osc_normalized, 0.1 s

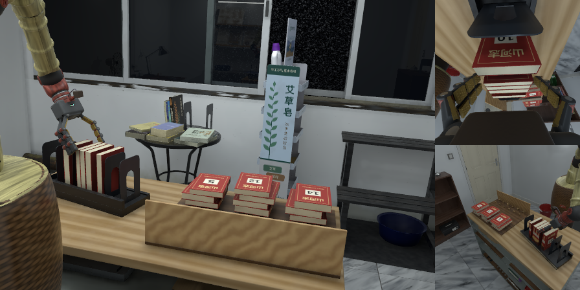R 639 47 181, -17 -56 -81, 96 -29 0, 124. Base. Camera -595 -602 588, 95 15 -27, 17 -98 5

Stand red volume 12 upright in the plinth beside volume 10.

[-0.004, -0.007, 0.044, 0.000, 0.000, 0.000, -0.87, 0.000, 0.000, 0.000]
